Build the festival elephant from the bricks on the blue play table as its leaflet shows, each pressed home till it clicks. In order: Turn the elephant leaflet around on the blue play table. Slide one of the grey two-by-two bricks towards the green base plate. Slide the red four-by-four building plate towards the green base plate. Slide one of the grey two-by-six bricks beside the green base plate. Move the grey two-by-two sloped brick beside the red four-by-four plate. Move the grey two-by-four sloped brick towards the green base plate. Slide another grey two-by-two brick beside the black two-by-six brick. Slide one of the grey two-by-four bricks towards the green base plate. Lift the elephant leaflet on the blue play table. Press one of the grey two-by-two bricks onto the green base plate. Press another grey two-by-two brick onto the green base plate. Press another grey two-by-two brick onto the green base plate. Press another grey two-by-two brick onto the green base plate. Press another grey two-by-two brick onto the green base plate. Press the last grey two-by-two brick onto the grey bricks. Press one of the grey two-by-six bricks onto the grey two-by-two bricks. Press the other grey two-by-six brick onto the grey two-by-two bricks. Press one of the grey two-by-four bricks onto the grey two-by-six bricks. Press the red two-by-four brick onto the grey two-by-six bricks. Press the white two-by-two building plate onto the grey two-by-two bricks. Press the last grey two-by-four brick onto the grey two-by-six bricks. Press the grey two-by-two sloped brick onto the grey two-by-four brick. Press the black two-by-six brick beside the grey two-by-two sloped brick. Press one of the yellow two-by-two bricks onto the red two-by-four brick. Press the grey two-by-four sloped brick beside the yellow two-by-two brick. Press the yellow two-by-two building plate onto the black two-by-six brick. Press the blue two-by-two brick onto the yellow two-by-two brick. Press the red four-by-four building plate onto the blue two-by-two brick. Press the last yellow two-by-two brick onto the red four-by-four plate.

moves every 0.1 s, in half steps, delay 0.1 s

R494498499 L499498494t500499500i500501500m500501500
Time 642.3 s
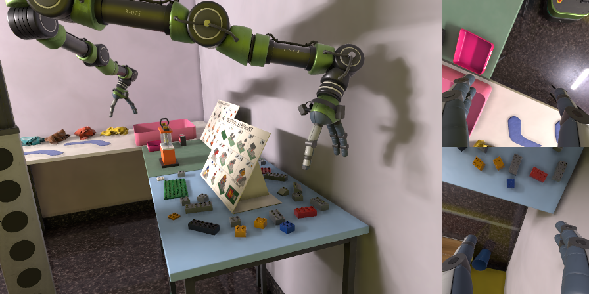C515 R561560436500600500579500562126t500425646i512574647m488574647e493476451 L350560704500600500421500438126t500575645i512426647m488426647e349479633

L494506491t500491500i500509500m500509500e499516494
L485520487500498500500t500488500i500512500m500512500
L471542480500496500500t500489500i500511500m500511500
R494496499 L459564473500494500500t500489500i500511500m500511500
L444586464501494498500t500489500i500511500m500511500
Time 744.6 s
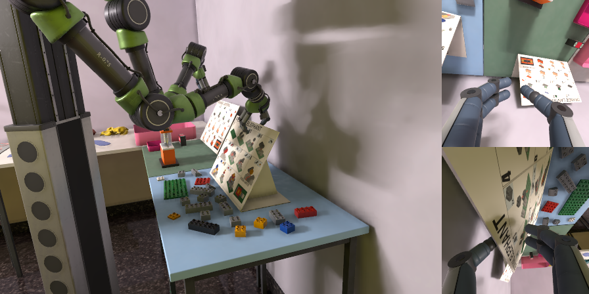C515 R526561543485587547405500470034t500473645i512524647m488524646e449528462 L477532637520592534457477587015t500517645i512485646m488485646e433544554

R504498501
R504498501
R504498501
R504498499
hold
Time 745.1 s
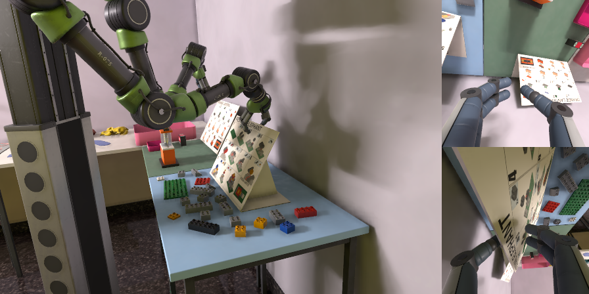C515 R528561544485587547405500470032t500475645i512524647m488524646e450527462 L477532637520592534457477587015t500517645i512485646m488485646e433544554

hold
R498498499
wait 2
R504484501t500491500i500509500m500509500
R509466502t500490500i500510500m500510500
R513436503
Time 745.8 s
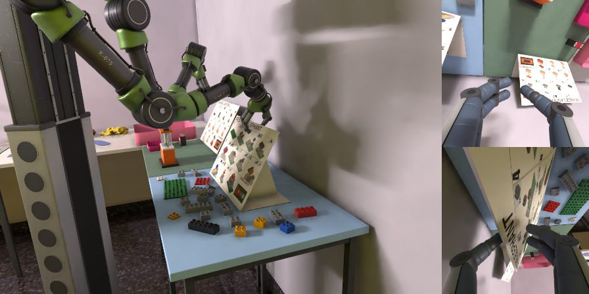C515 R528560544485587547405500470040t500471645i512528647m488528647e450526463 L477532637520592534457477587015t500517645i512485646m488485646e433544554

R510418500500504500500
R498416490495518503500
R481432472488536509500
R455446441482552512500
R436458410480558513500
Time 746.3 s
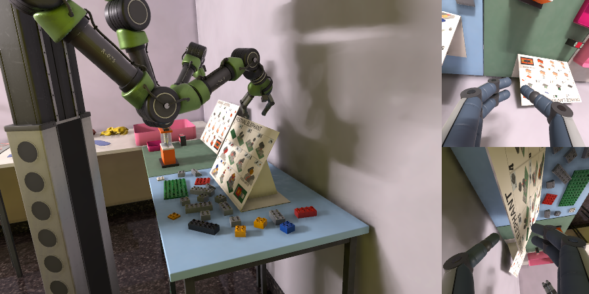C515 R528544541489589545401495486052t500465645i512534647m488534646e451525465 L477532637520592534457477587015t500517645i512485646m488485646e433544554

R420474385480558513500
R412486371482556512500
R407502366482550512500
R407514366484548512500
R407528368484544512500
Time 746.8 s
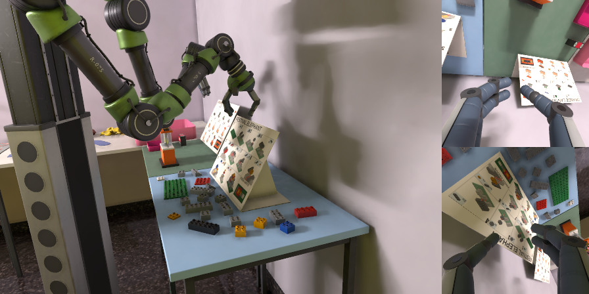C515 R510541514498593536405488528052t500465645i512534647m488534646e438536456 L477532637520592534457477587015t500517645i512485646m488485646e433544554

R409538367484544510500
R410548369484542510500
R413558373484542510500
R416572378486542509500
R419584383485542508500
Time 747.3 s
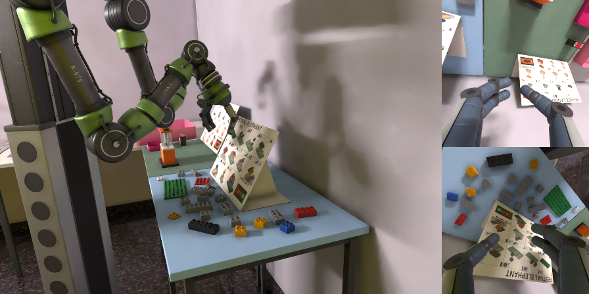C515 R492552487502596526420486558052t500465645i512534647m488534646e419544441 L477532637520592534457477587015t500517645i512485646m488485646e433544554

R425598390485542508500
R431608399487540505500
R438622412487540505500
R447632422485540506500
R457640438483540508500
